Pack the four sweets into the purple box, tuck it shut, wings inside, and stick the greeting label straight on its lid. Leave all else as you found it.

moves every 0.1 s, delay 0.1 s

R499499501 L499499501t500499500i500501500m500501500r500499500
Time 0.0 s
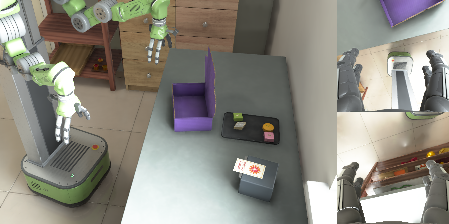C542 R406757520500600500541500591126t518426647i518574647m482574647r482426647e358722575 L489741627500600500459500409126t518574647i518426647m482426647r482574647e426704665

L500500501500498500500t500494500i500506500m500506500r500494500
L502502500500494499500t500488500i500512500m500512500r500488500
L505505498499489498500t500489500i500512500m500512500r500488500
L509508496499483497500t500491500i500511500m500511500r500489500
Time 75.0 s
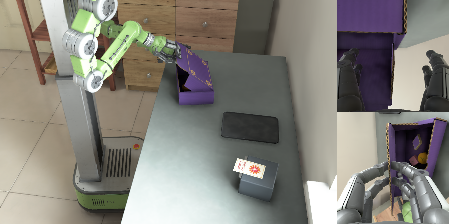C542 R510749631581559503442581498000t518489645i518502644m482502645r482489646e416734569 L525774666589546504496500600126t518574647i518426647m482426647r482574647e405741707

L482490501505498505500
L476485508510500511500
L473483517514503517500
L481486528517509521500
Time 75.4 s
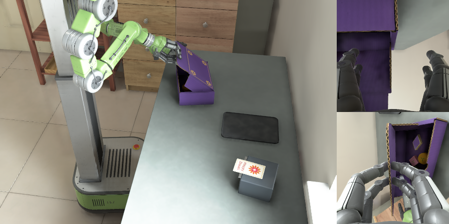C542 R510749631581559503442581498000t518489645i518502644m482502645r482489646e416734569 L518770668585553509495491600126t518574647i518426647m482426647r482574647e405739711

L491490536518515524500
L500493538518519525500
L507495537517522524500
L516496533516525523500
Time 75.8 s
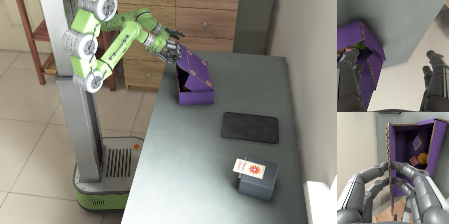C542 R510749631581558503442581498000t518489645i518502644m482502645r482489646e416734569 L512766682564576510522469592126t518574647i518426647m482426647r482574647e402737701

L529498526515530523500
L542500519513534522500
L551501513510537520500
L554501507508540519500
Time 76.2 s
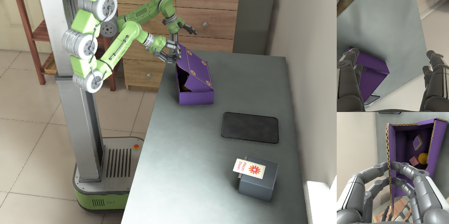C542 R510749631581558503442581498000t518489645i518502644m482502645r482489646e416734569 L526766694536593504574469559126t518574647i518426647m482426647r482574647e437737691

L552501501508541517500
L547502494507541514500
L542503485506542511500
L537504477505543508500
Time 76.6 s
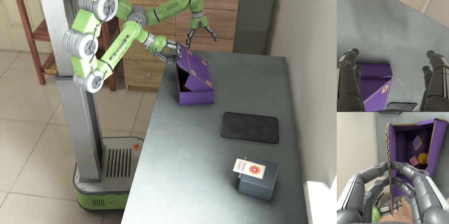C542 R510749631581559503442581498000t518489645i518502644m482502645r482489646e416734569 L545767695515599499599485509126t518574647i518426647m482426647r482574647e463728692

L533505471503544507500
L528505464502544506500
L520507455501542505500
L511508445499541505500
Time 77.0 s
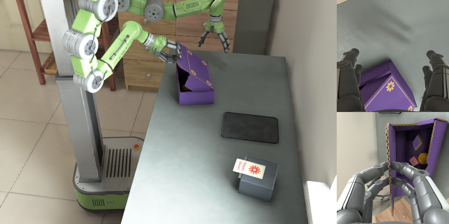C542 R510749631581559503442581498000t518489645i518502644m482502645r482489646e416734569 L562768681500600499580500440126t518574647i518426647m482426647r482574647e487713685

L503509437498541505500
L497511437497538505500
L494515446497534504500
L492519461498528503500
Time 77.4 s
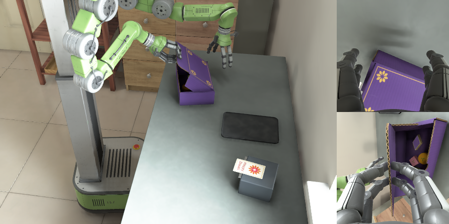C542 R510749631581559503442581498000t518489645i518502644m482502645r482489646e416734569 L563772655490600499534502406126t518574647i518426647m482426647r482574647e495705673

L490523478498520501500
Ri500480488 L490523491498513500500
L492518498498508500500
L494511500499504499500
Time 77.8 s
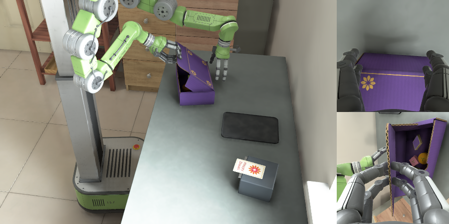C542 R510749630581559503442581498000t518489645i518502644m482502645r482489646e416734569 L560780646487599500508501400126t518574647i518426647m482426647r482574647e495705670

L497505501
hold
hold
hold
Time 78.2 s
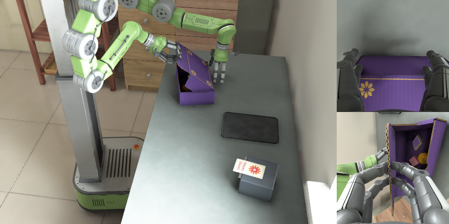C542 R510749630581559503441581498000t518489645i518502644m482502645r482489646e416734569 L559784646488599500504500400126t518574647i518426647m482426647r482574647e494707670

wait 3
R499500501
hold
hold
R499500501500500497500 L498499500
R499501501500500494500 L497498500500498500500
R498501500500499489500
R498502499501499485500 L498499501
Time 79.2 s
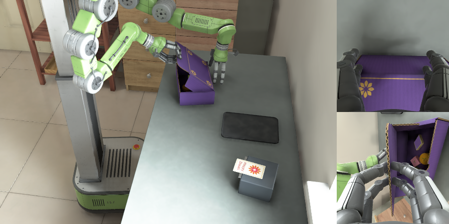C542 R510749631585553503447585498000t518489645i518502644m482502645r482489646e415734565 L559783646488599499506500400126t518574647i518426647m482426647r482574647e493708670

R497502498501499483500i500481489r500528484
R497503498501499482500
R498503499501499481500
R498504500501500480500
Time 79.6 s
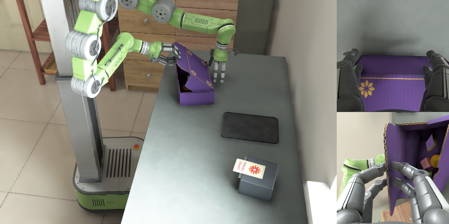C542 R510750630595530505470595498000t518488646i518502644m482502645r482489646e415734557 L558783646488599499506500400126t518574647i518426647m482426647r482574647e493708670

R498504501501500480500
R499505501501500481500
R500506501501500481500t500517491i500483490m500475484r500530483
R501507501501500481500
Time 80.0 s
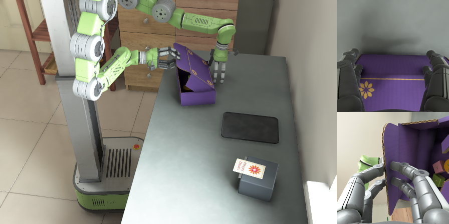C542 R510751629600506505494600499000t518487646i518502644m482502645r482488647e417735556 L559783646488599500506500400126t518574647i518426647m482426647r482574647e493708670

R503508501501500481500
R506508502501500483500
R510509502501500488500
R513509502501500492500 Lr500501499
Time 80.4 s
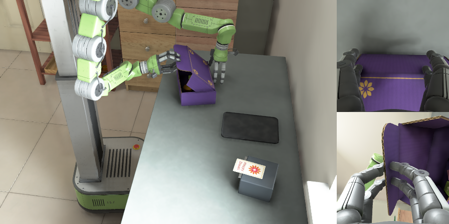C542 R511754630597477506523597501000t518487646i518501643m482501645r482488647e417740564 L559783646488599500506500400126t518574647i518426647m482426647r482573647e493708670

R511508501i500484492r500531482
R509506500
hold
R502502500i500482490r500529483 Lr500503499
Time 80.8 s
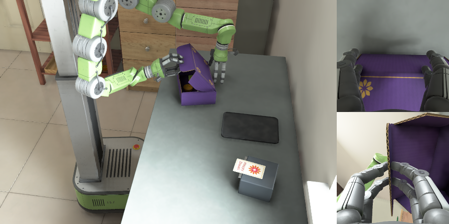C542 R515757630596472506528596502000t518489645i518502644m482502645r482489646e417741569 L559783647489599500507501400126t518574647i518426647m482426647r482572647e493708670

Lm500501500
Lr500503498
R501500500t500512494i500486492m500480488r500523488 Lr500504498
R504501499500499500500t500504498i500495498m500493497r500508497
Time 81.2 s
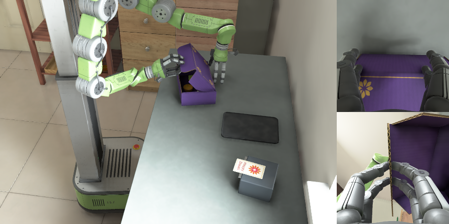C542 R516757630596472506528596502000t518489645i518502644m482502645r482489646e417742569 L559783647489599500507501400126t518574647i518426647m482426646r482572647e493708670

R506503498500498500500t500499500i500501500m500501500r500499500
R504504498499499503500t500499500
R500503498499500505500t500499500i500502500m500502500r500499500 Lr500504499
R497502499500500506500t500499500i500502500m500502500r500499500
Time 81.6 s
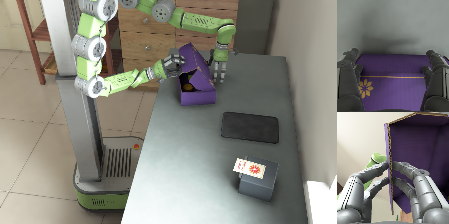C542 R517758630596474508526596502002t518486645i518504644m482503646r482486646e415741569 L559783647488599500507501400126t518574647i518426647m482426647r482574646e493708670

R496503499500500507500t500495500i500508501m500508500r500496500
R495504499499501508500t500487501i500518502m500519501r500490500
R495505499499501509500t500484500i500519502m500520501r500487499 Lm500499500
R496506500499500510500t500485500i500515501r500489499
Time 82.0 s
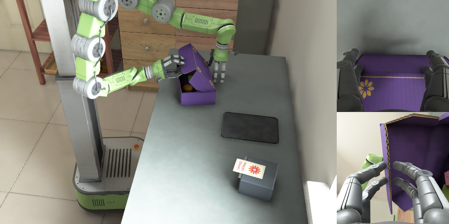C542 R516760629598482508518598502016t518478646i518511645m482511646r482479647e415740566 L559783646488599500507501400126t518574647i518426647m482427647r482575646e493708670

R496506500499500510500t500490499m500508500r500494498 Lr500501499
R496505500499500509500t500497500i500498500m500498500r500500499
R495506500499500509500t500509499i500488497m500488497r500513498 Lr500500499
R496507500499500509500t500519497i500478493m500478493r500526495
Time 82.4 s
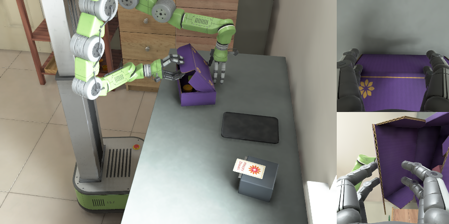C542 R514763629600497508503600500045t518463646i518525646m482525646r482464646e415738563 L559783646488599500507500400126t518573647i518426647m482426647r482575646e493708670

R497507501499500509500t500525494i500472488m500472488r500535490
R497507501499500510500t500514496i500483493m500483493r500523493 Lr500500501
R496508500499500510500t500501500i500498500m500498500r500509498
R498508500499500510500t500495502i500503502m500503502r500505500
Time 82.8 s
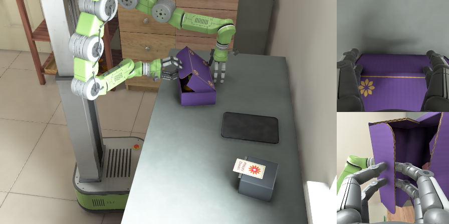C542 R513766629599510508490600499007t518483643i518506641m482506641r482480643e414737560 L559783646489599500507501400126t518574647i518426647m482426647r482575646e494708670

R499507500499501510500t500493502i500505502m500505502r500501501
R499506500499501510500t500492503i500506502m500506502r500498502
R499506500499500509500t500494502i500506501m500506501r500496503
R500505500499501508500t500498501i500517502m500516502r500492504 Lr500499500
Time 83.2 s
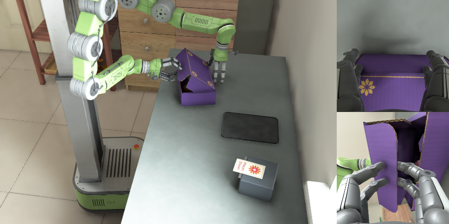C542 R511769629597524508476597498023t518475645i518513645m482514645r482478643e413735559 L559783646489599499507500400126t518574647i518426647m482426647r482575647e494708670

R500502501499501508500t500500501r500494504
R500500500499501508500i500510501m500510501r500495503
R500498500499500507500i500503500m500503500
hold
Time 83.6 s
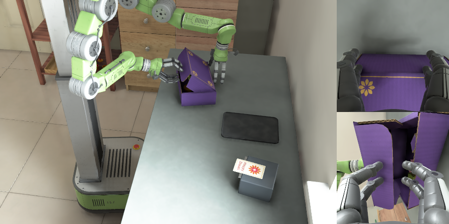C542 R511770629594534508466594498037t518474647i518527646m482527646r482471647e413735560 L559783646488599499507500400126t518574647i518426647m482426647r482574647e493708670

Ri500499500r500501500
Rr500502500
Rr500503500 Lm500501500
Rt500488500i500504500m500504500r500505499 Lr500499500
Rt500482501r500508498
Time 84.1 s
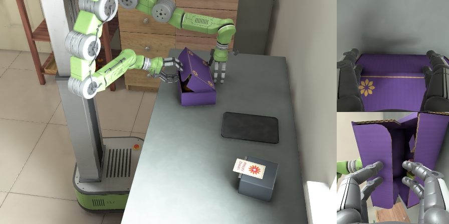C542 R511770629593537508463593497037t518474647i518527646m482527646r482470647e412734560 L559783646488599499507500400126t518574647i518426647m482426647r482574646e493708670

Rt500482501r500510498
Rt500487500r500511497
Rt500491500r500510498
Rt500493500r500506499
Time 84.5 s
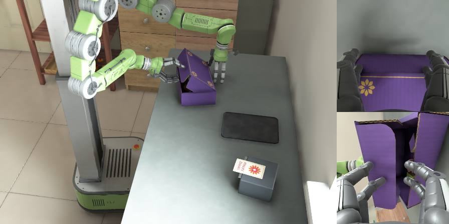C542 R511770629593537508463593497062t518453648i518531646m482531646r482477645e412734560 L559783646488599500507500400126t518574647i518426647m482426646r482574646e493708670

Rt500495501r500501501
Rt500495501r500496502
Rt500495500r500492502
Rt500495500r500489502 Lr500499501
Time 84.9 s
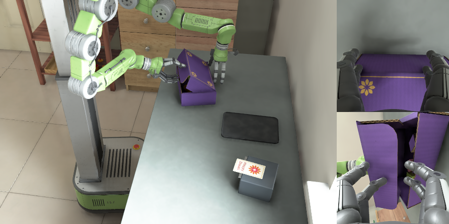C542 R511770629593537508463593497069t518445648i518531646m482531646r482478646e412734560 L559783646488599500507500400126t518574647i518426647m482426646r482574646e493708670

Rt500495500r500488502
Rt500496500r500490501
Rt500496500r500497501
Rt500495500r500506500
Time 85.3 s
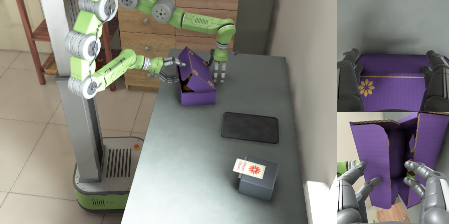C542 R511770629593537508463593497075t518440648i518531646m482531646r482465647e412734560 L559783646488599499507500400126t518574647i518426647m482426646r482574647e493708670

Rr500508501
R500499500499501502500t500495499
R500498500499501505500t500495499
R500496500499501509500t500495499
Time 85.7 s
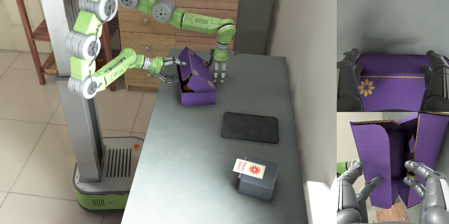C542 R510769629592539507462592497081t518434648i518531646m482531646r482467648e412734560 L559783646488599499507500400126t518574647i518426647m482426646r482574647e493708670

R500495499499501513500
R500495498499500515500t500496499
R500494498499500516500t500496499
R499496499498501518500 Lr500498500
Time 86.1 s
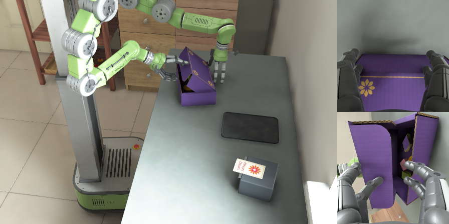C542 R510768628583555507445583495086t518428647i518531646m482531646r482470648e410734563 L559783646488599499507500400126t518574647i518426647m482426647r482574647e493708670

R499498500498501520500t500497499
R499500500498500519500t500497499r500501500
R500504500499500515500t500499500
R501509501
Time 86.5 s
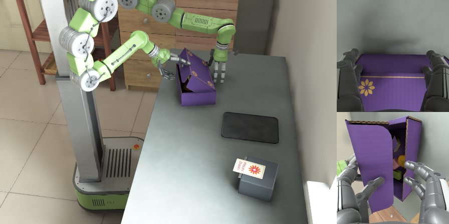C542 R509768628566575506425566494091t518424645i518531646m482531646r482473647e412734572 L559783646488599500507500400126t518574647i518426647m482426647r482574646e493708670

R502513500499501499500t500498500
R503517499500501492500t500497499
R503518499501501488500t500496499
R502519499501501485500t500495498
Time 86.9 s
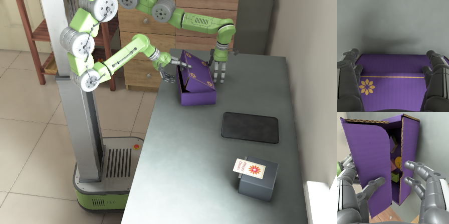C542 R510774628571570506430571494095t518420644i518531646m482531646r482475647e411735571 L559783646488599500507500400126t518574647i518426647m482426647r482573646e493708670

R501520500500500485500 Lm500499500r500500501
R500520500501500487500t501495497
R500519500501500490500t501495497
R496515500500500497500
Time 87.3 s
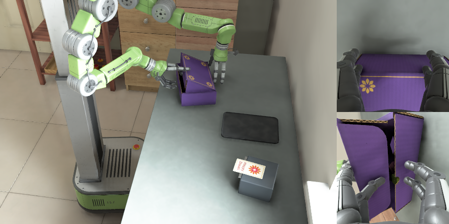C542 R510782628583555507445583495103t519412640i518531646m482531646r482475647e410736565 L559783646488599499507500400126t518574647i518426647m482426647r482574647e494708670

R491510500500501506500t501501501
R487503499499501514500
R484498498498500521500t499514507r500500501
R484496499498500525500t498515508r500501501 Lr500500499
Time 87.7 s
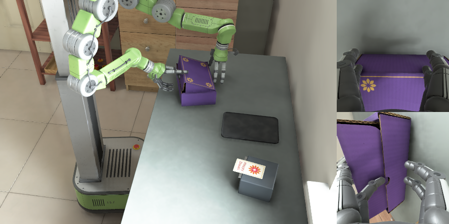C542 R506784628575566506435575494104t519410640i518531646m482531646r482474647e410735564 L559783646488599499507500400126t518574647i518426647m482426647r482574647e493708670

R485495500498501527500t497516507
R488497500498500527500t498512505
R491501500498500527500t499504501
R494506501498500524500t501494497
